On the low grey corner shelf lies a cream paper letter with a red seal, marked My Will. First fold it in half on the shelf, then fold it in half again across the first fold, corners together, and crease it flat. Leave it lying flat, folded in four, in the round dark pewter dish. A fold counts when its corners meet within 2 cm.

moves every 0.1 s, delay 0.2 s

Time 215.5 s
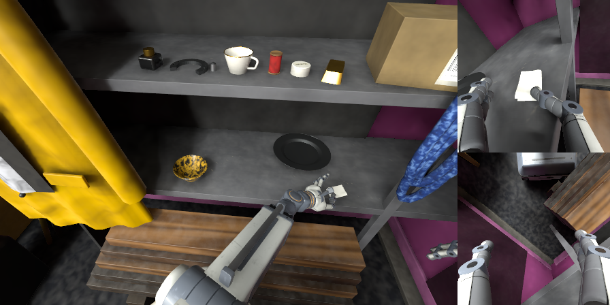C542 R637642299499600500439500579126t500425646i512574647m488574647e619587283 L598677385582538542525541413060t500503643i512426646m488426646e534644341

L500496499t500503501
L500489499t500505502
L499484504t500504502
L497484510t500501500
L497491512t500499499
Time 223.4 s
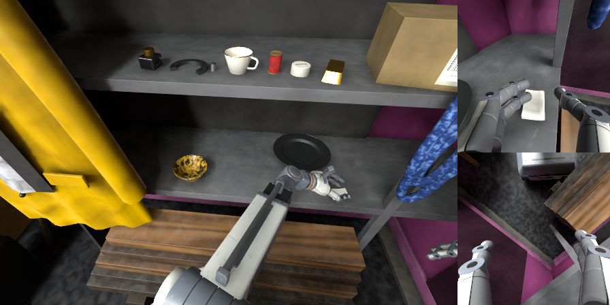C542 R637642299499600500438500579126t500425646i512574647m488574647e619587283 L603666387591539515513509401037t500542645i512485647m488490647e535636355

L501513502
L500512502
L499512502
L499511502
L499507501
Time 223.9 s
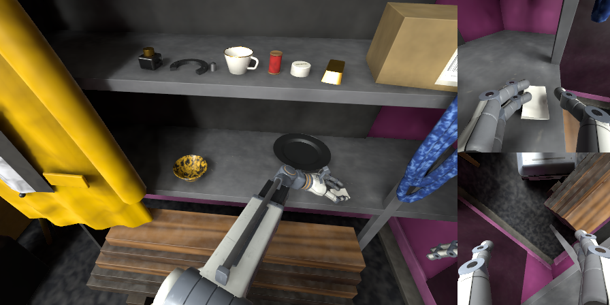C542 R637642299499600500438500579126t500425646i512574647m488574647e619587283 L605673389593537507507500400037t500542645i512485647m488490647e536643363

hold
hold
hold
L498500491502502501500
L497500482505504501500
L497501477508505501500
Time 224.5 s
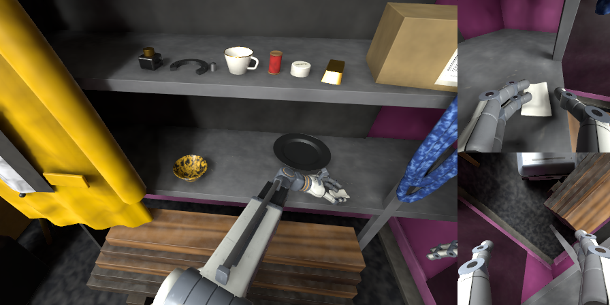C542 R637642299499600500438500579126t500425646i512574647m488574647e619587283 L604675389593537507507501400037t500542645i512485647m488490647e536646364

L497501478510505500500
L498501482513503501500
L498502485517502501500
L499502487519501501500
L499503488519500500500
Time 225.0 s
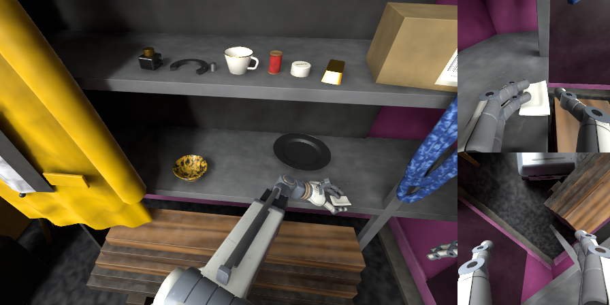C542 R637642299499600500438500579126t500425646i512574647m488574647e620587283 L603675380593537507501518402038t500542645i512485647m488489647e534646356

L499502488519500500500
L499502489519500501500
L499502491519500501500
L499503494519500500500
L499503496519500500500
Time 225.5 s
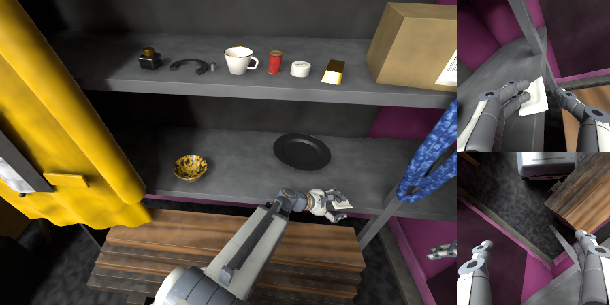C542 R637642299499600500438500579126t500425646i512574647m488574647e619587283 L603677375593533519500549413038t500542645i512485647m488488647e533648345

L499502497519500501500
L500502497519500501500
L500502497519500500500
L500503497519500500500
L499503497519500500500
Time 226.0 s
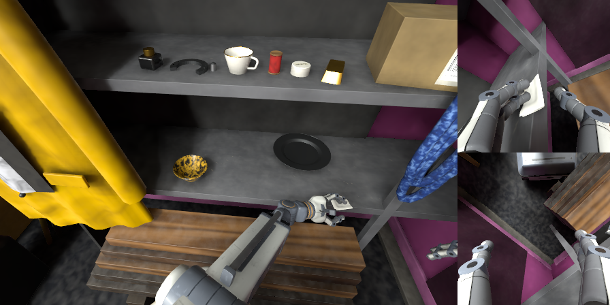C542 R637642299499600500438500579126t500425646i512574647m488574647e619587283 L602678374593525528500574433038t500542645i512485647m488488647e533652339

L499503498519500501500
L499502498520500501500
L500502498520501501500
L500502499518501500500
L500501499511500500500
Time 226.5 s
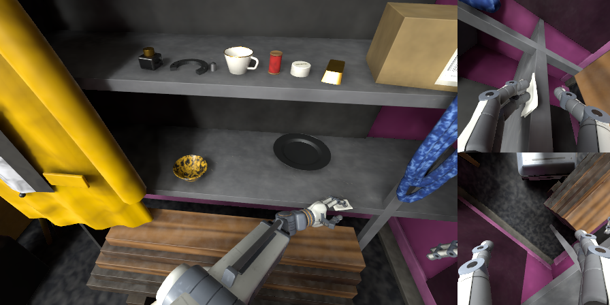C542 R637642299499600500438500579126t500425646i512574647m488574647e619587283 L602680373592515535500592461038t500542645i512485647m488488648e532658335

L499500499505500500500
L499499499501500500500
hold
L500499500
Lt500483500i500507500m500504499
Lt500485502
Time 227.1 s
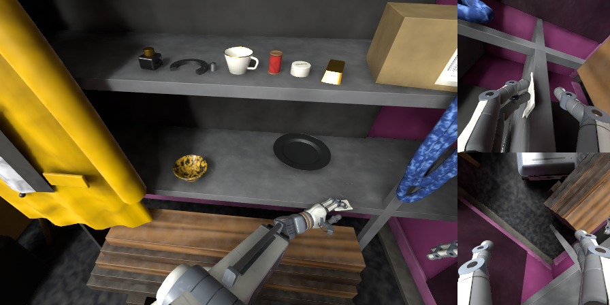C542 R637642299499600500438500579126t500425646i512574647m488574647e619587283 L602680373593510536500597474038t500542645i512485647m488488648e532661334

Lt500486501
Lt500485500
Lt500484498
Lt500484498
Lt500488498
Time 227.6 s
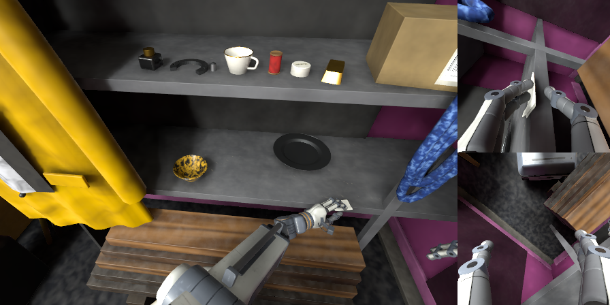C542 R637642299499600500438500579126t500425646i512574647m488574647e619587283 L602680373593510536500597474017t500523647i512492647m488488648e533661334

hold
hold
hold
L500491499496500500500t500498499
L500484499492500500500
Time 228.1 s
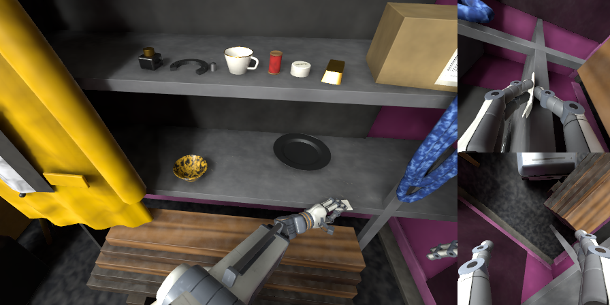C542 R637642299499600500438500579126t500425646i512574647m488574647e619587283 L602680373593510536500597474001t500508645i512491647m488488648e533661334

L500483499492500500500
L500490500
hold
hold
hold
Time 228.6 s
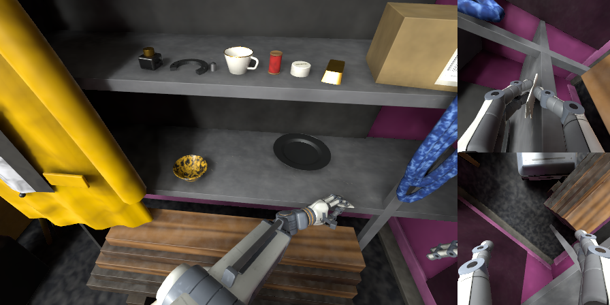C542 R637642299499600500438500579126t500425646i512574647m488574647e619587283 L602675373593513535500594466000t500507645i512491647m488491647e532656334

L501486501495505500500
L502475504489510500500
L499468511486509502500
L495468518487504503500
L491467525487497504500
L488469533487492504500
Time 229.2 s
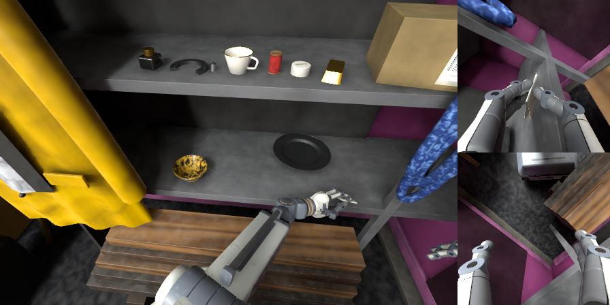C542 R637642299499600500438500579126t500425646i512574647m488574647e619587283 L603668374595518525495589455000t500507645i512491647m488491647e532648340

L486479542489487505500
L485490551492484505500
L485496555493482505500
L485497556493482504500
L485498555492482504500
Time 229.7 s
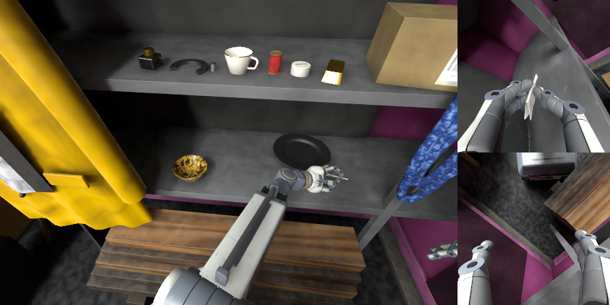C542 R637642299499600500438500579126t500425646i512574647m488574647e619587283 L597657393589531533496578438000t500507645i512491647m488491647e531634351

L485498555492482504500
L486498556492482504500
L486498555493484504500
L488504547495489503500
L489511537
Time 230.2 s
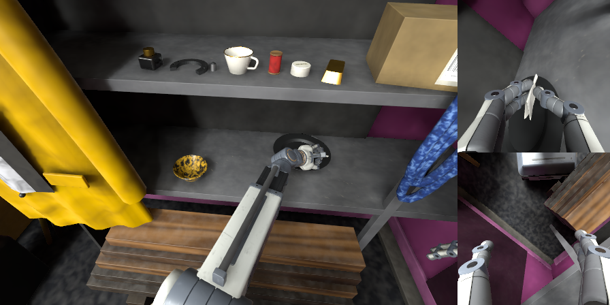C542 R637642299499600500438500579126t500425646i512574647m488574647e619587283 L590657422573543553510570429000t500507645i512491647m488491647e534628367

L490516532499498500500
L491515529
L495509518
hold
L500499499
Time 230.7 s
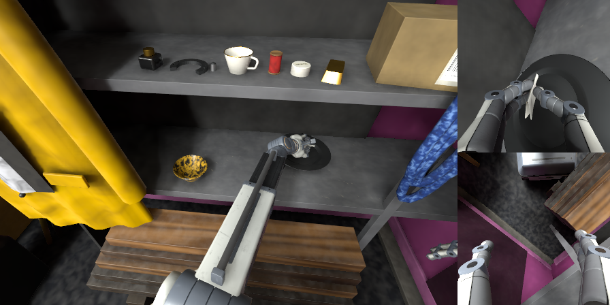C542 R637642299499600500438500579126t500425646i512574647m488574647e619587283 L585663442566548558516566427000t500507645i512491647m488491647e534631384

hold
hold
hold
L498507500
L497515499
L497517497
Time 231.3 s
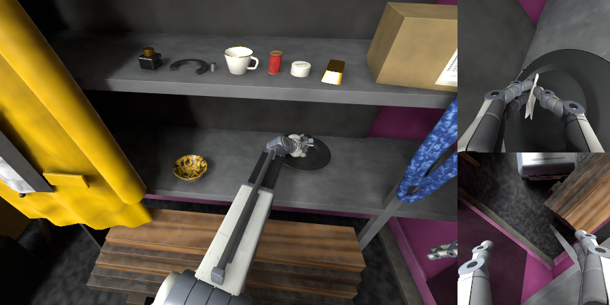C542 R637642299499600500438500579126t500425646i512574647m488574647e619587283 L584664444566548558516566427000t500507645i512491647m488491647e534632385

L499512494
L501509493
L501507494
L501504496
hold
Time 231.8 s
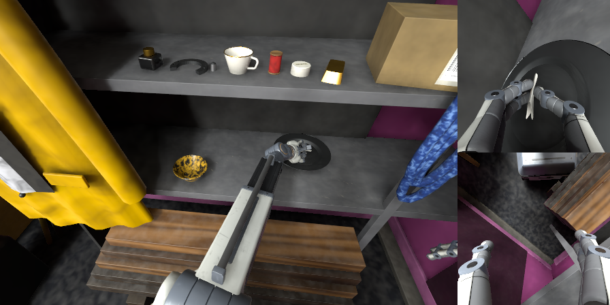C542 R637642299499600500438500579126t500425646i512574647m488574647e619587283 L584671442566548558516566427000t500507645i512491647m488491647e534638384

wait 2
Li500493499m500493499
Li500492499m500492499
Li500491499m500491500
Li500489501m500488501
Li500488501m500488501
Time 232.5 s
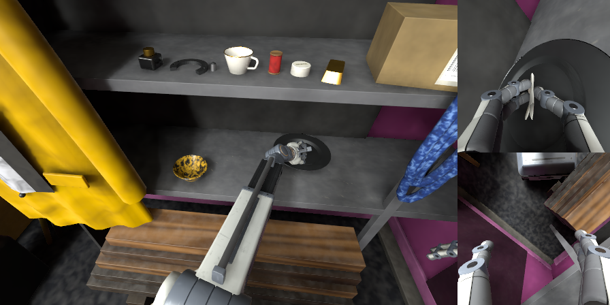C542 R637642299499600500438500579126t500425646i512574647m488574647e619587283 L584672441566548558516566427003t500506644i512487646m488486646e534639383

Li500488501m500488501
Li500488500m500488500
Li500488500m500488500
Li500488499m500489499
hold
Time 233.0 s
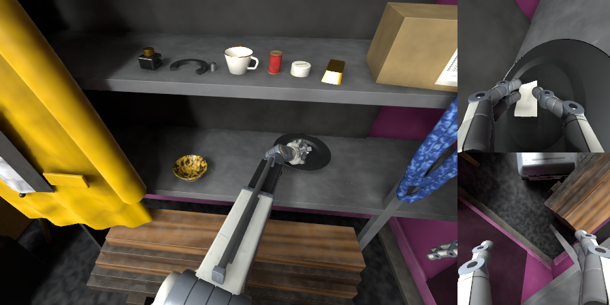C542 R637642299499600500438500579126t500425646i512574647m488574647e619587283 L584672441566548558516566427019t500506644i512471647m488470647e534639383

hold
hold
hold
L501496493497500500500
L502494487494500499500
L503493484492500498500
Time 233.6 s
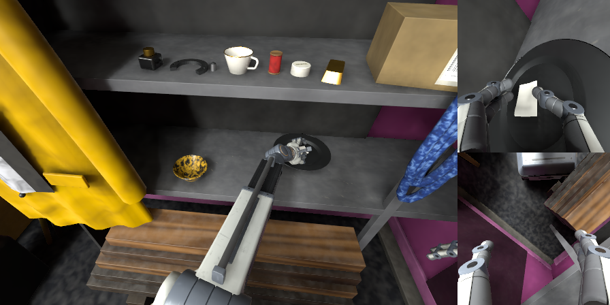C542 R637642299499600500438500579126t500425646i512574647m488574647e619587283 L584672441566548558516566427030t500506644i512459646m488459646e534639383

L502492485491500497500
L498485485490501496500
L493477485488501496500
L488473485488501495500
L486471486487501495500
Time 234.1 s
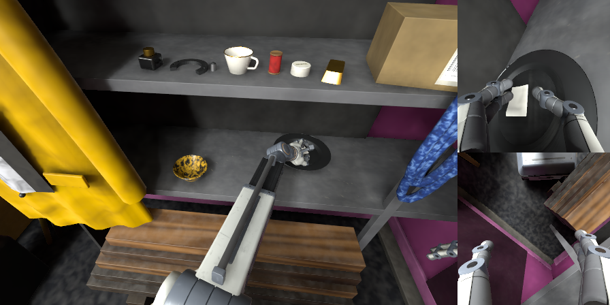C542 R637642299499600500438500579126t500425646i512574647m488574647e619587283 L585669434568553551518555419030t500506644i512459646m488459646e533633381

L481471487487502494500
L476469488486502493500
L472469489486501493500
L473470490486501493500
L482481493
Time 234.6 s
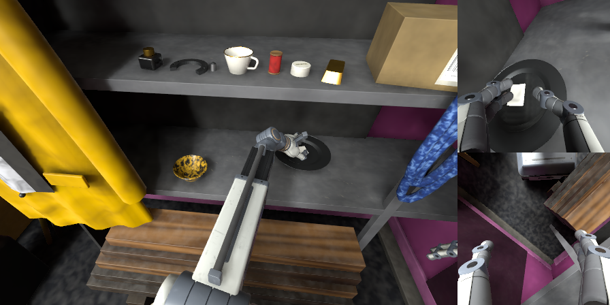C542 R637642299499600500439500579126t500425646i512574647m488574647e619587283 L577656427574556537520534408030t500506644i512459646m488459646e523621381

L493492497496501498500
hold
L500499500500500500500
hold
hold
